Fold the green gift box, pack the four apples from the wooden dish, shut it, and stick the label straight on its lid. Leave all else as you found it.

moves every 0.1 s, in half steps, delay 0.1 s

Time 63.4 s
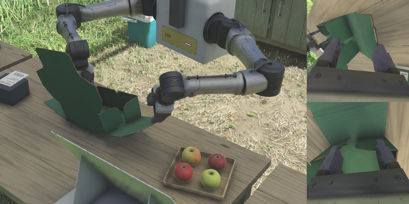C532 R436742651501600499574500567068e416695731 L508719581473580553512557419068e598686582

L489580472522466499500e500528500
L479582488522466499500e496530500
L472576502522466499500
L470560516520470500500
L470546525518476501500
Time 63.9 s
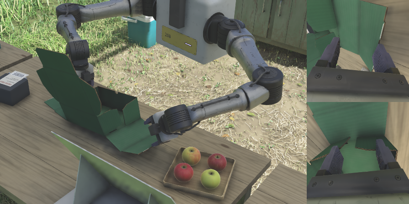C532 R436742651500600499574501567068e416695731 L505738575457570557536571439068e599694582

L475530527513482500500
L482520524509488500500
L490510516
hold
hold
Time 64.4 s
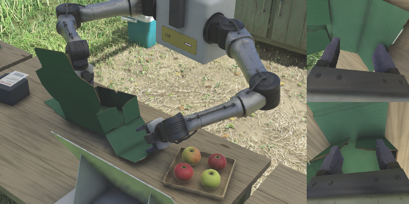C532 R436742651500600499574501567068e416695731 L499746580449565556544576452068e598698582

hold
hold
hold
hold
L503498501
hold
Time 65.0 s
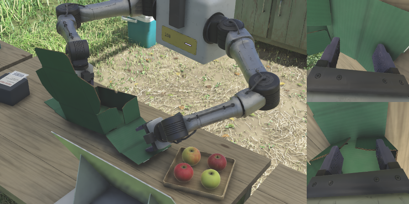C532 R436742651500600499574501567068e416695731 L499746580449564557543576452068e597698582

hold
hold
R499518494500500504494
R500512487501500502500
R502510481501500502500
R506510480500498500500
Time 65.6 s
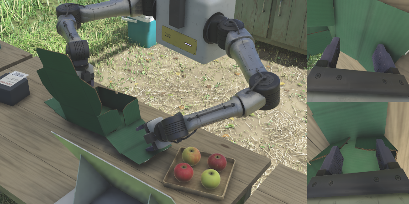C532 R436742650501600500574500567067e417695729 L499746580449564557543576452068e598698582

R507510481502498499500 L500500500
R507510486
R505512491
R502512495
hold
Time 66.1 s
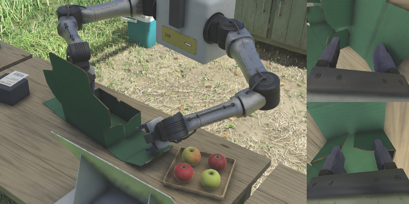C532 R438741647501600501573499568062e418695726 L499746580449564557543576452068e598698582

hold
R503514497503500497492 L505498491499498498492
R508516494506498493500 L509496482497496497500
R513516494509498491500 L521494468493496494500
R517518494509498491500 L532492459491498491500
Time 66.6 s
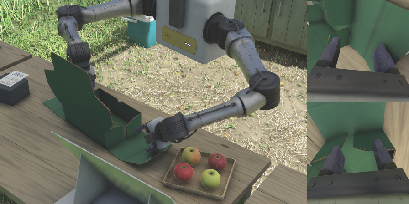C532 R439741646503600502573496568062e419695725 L500745579448565555545576452068e598698582

R517518494507498492495 L540490453491500491500
R513520494506500493500 L543488454492500493492
R507518497505500496500 L539490464493500494500e517486503
L528494474496500495492e510488502
L516498486e502490499
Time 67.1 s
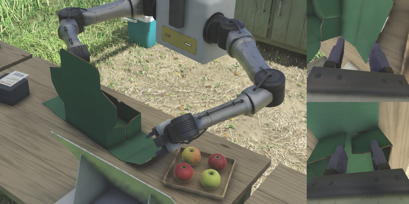C532 R442742645509599509572487568048e420696721 L508742568452572550550569448052e602695583

L505500496500500500492e503498501
hold
L503500501500500500496
L501506502498500496504
L498522505488500488500
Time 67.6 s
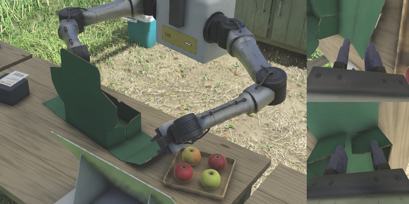C532 R442742645509599509572487568048e420696721 L510742566453573549550568447032e602694583

L495542509479500479500
L493558510473500475500
L493560510473500475500
L489546514477500480500
L484522518487500486506
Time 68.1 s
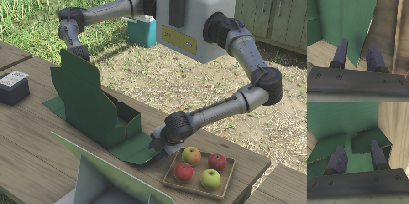C532 R442742645509599509572487568048e420696721 L509753568466587536560549437040e598694582

L477478526500500500500
L474444530511500510500e502482499
L468442537519500518500
L464462541520500519500
L464488541517500517500
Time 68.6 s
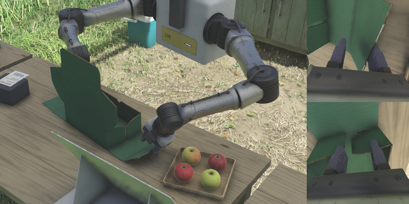C532 R442742645510599509572487568048e420697721 L502747574465586537560550438046e595691581

L467500537511500510500
L469486534500500500500
L468462537490500489500
L460446543481500482500
L451446551476500478500e436440499
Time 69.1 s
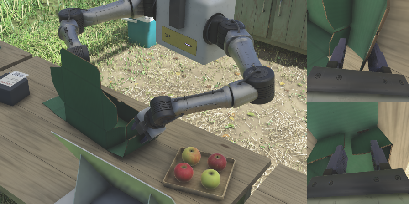C532 R442742645510599509572487568050e420696721 L494742584461583541557556440046e591691581

L444454559476500476500
L441464563476500476500
L442482565476500476500
L446494560476502478500
L468502539485500487500
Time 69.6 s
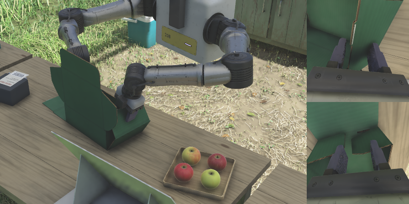C532 R442742645510599509572487568048e420696721 L480731598480596522566530431046e570678582

L490502516
L503500501500500500500
hold
hold
L501502502500500500500
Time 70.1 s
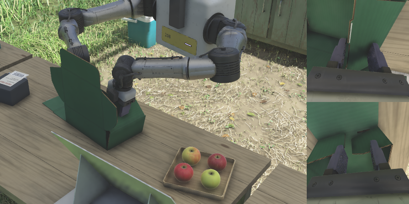C532 R442742645509599509572487568048e420696721 L475731603486598515567521429046e562675584

hold
L503502501500500500516
hold
hold
L501502502
hold
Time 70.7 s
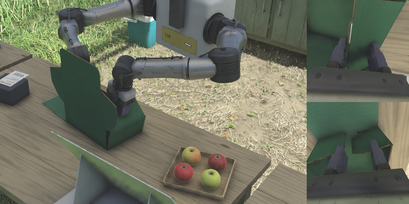C532 R442742645509599509572487568048e420696721 L475731603486598515567521429048e562675584

hold
hold
hold
L493504510
L480506524503500501500e478494506
L471506533506500504500e472500506
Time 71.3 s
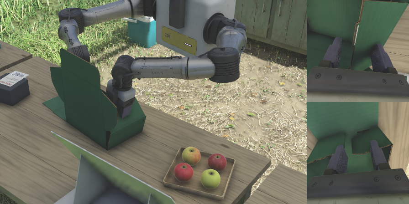C532 R442742645509599509572487568048e420696721 L474731604486598515567521429062e562675584

L474506530508500507500
L498496505512500512500
L530474470516500515500
L558458440519500518500
L572454427520500519500
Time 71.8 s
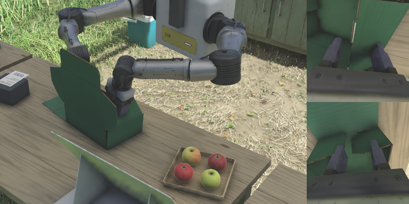C532 R442742645509599509572487568048e420696721 L474729604477594524565533432062e563677584

L576462425521500521500e608514490
L576470425523500520500
L575482423522500519506
L573496424522500519500
L571518430520500519500
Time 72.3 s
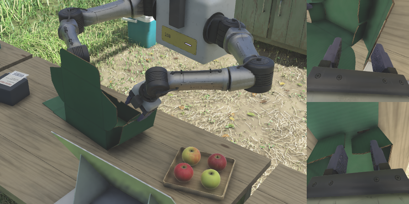C532 R442742645509599509572487568048e420696721 L493720584461582541557557440062e589682581

L568542433519500518500
L562560438517500517500
L554574446516500515500e529534506
L541574461512500512500
L526566475508500507500
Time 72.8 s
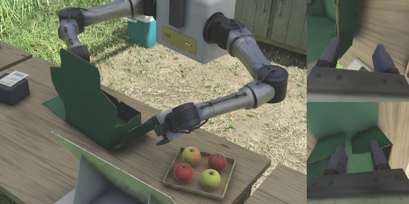C532 R442742645509599509572487568048e420696721 L508733568450568553547573451068e603692583

L512546488
hold
hold
L501500502
hold
hold
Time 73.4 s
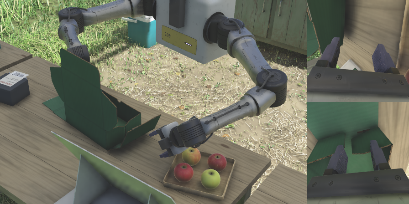C532 R442742645509599509572487568048e420696721 L511741566448566555545575452068e603696583

L486510517
L470520536503500501500
L460526547
L458524548503498503500
L445516558504498505500e474508497
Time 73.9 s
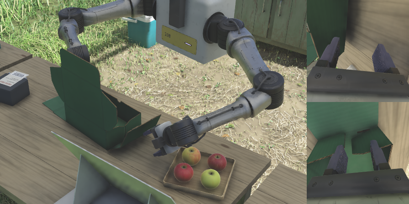C532 R442742645509599509572487568048e420696721 L504745573448565555545576453068e601698583

L434508572504500505500e464504494
L427490580e457498493
L428478578e455492494
L443470562497500497500e455482494
L459470545492500493500e463474495
